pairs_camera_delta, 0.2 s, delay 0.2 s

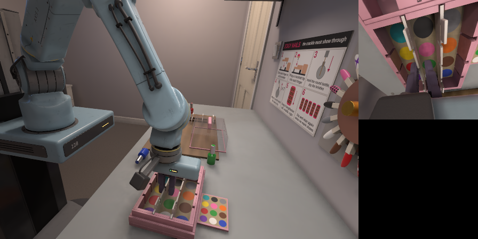R -36 163 415, -6 94 34, 97 14 -20, 12. Base. Camera 342, 6 -93 -36

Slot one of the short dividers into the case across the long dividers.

position x=+14 y=-54 z=+15 rotation rx=+0.0 ry=-0.1 rz=-0.2 | base forward=+0 left=+0 turn_left=+0.0
